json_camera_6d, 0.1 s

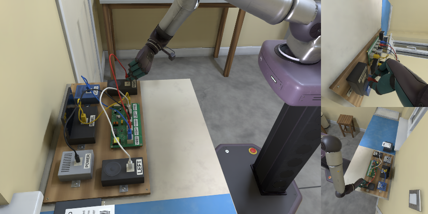R -127 -120 977, -81 49 32, 12 67 -73, 0, tips 16 36 124, 16 57 125, 6 45 63, -10 43 56, -22 42 51. Base. Camera 656, 3 -74 -68
{"arm": {"position": [-0.127, -0.120, 0.977], "rotation": [0.568, 0.555, 0.607, 0.120, 0.674, -0.729], "gripper": 0.000, "thumb": [0.016, 0.036, 0.124], "index": [0.016, 0.057, 0.125], "middle": [0.006, 0.045, 0.063], "ring": [-0.010, 0.043, 0.056], "little": [-0.022, 0.042, 0.051]}, "base": [0.000, 0.000, 0.000]}

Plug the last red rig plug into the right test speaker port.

{"arm": {"position": [-0.126, -0.118, 0.980], "rotation": [0.573, 0.553, 0.605, 0.119, 0.674, -0.729], "gripper": 0.000, "thumb": [0.020, 0.055, 0.116], "index": [0.019, 0.037, 0.117], "middle": [0.006, 0.045, 0.063], "ring": [-0.010, 0.043, 0.056], "little": [-0.022, 0.042, 0.051]}, "base": [0.000, 0.000, 0.000]}
